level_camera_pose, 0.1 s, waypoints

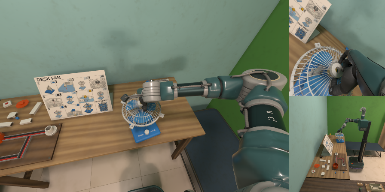R -14 508 385, -1 100 -1, -24 1 97, 32, tips 16 14 108, 16 79 108, 6 43 70, -10 41 61, -21 40 56. Base. Camera 725, 0 75 66, 100 0 0
R496627346499600499476501597032t500500500i500500500m500500500r500500500l500500500 B500500500

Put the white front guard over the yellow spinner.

R496623347499600499476501597032t500499500m500500503r500500503l500500503
